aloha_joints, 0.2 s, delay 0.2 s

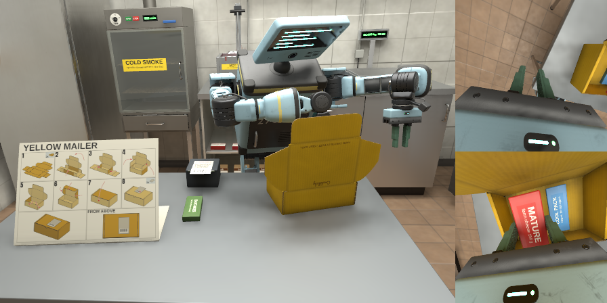R joints 123 7 -86 92 -102 92 -101, 518 47 124, 26 3 -97, 10 -100 0, 55. L joints 138 64 -95 112 -86 90 -133, 498 329 170, 17 -1 -99, -1 -100 1, 24. Torso joints 352. Base. Camera 1484 -357 583, -92 8 -37, 10 99 -4
[2.408, 1.117, -1.653, 1.955, -1.498, 1.575, -2.317, 0.22, 2.150, 0.118, -1.495, 1.597, -1.787, 1.599, -1.770, 0.50, 0.352, 0.000, 0.000, 0.000]

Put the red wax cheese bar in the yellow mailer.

[2.408, 1.118, -1.652, 1.956, -1.498, 1.575, -2.317, 0.22, 2.049, 0.124, -1.579, 1.599, -1.889, 1.508, -1.752, 0.45, 0.352, 0.000, 0.000, 0.000]
